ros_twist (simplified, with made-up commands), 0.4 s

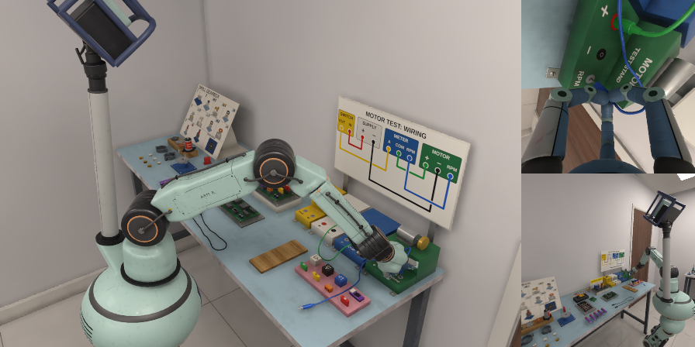R 635 -350 80, 70 6 -71, 71 -4 70, 2, tips 0 -7 130, 8 3 133, -9 4 133. Base. Camera -311 -998 998, 48 73 -48, 83 -56 -2

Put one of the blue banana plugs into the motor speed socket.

twist: {linear: {x: 0.000, y: 0.000, z: -0.006}, angular: {x: 0.00, y: 0.00, z: 0.00}}
gripper: {position: 0.000}
thumb: {thumb_x: 0.000, thumb_y: 0.012, thumb_z: -0.007}
index: {index_x: -0.019, index_y: -0.009, index_z: -0.016}
middle: {middle_x: 0.016, middle_y: -0.010, middle_z: -0.012}
cmd_vel: {linear: {x: 0.000, y: 0.000}, angular: {z: 0.000}}
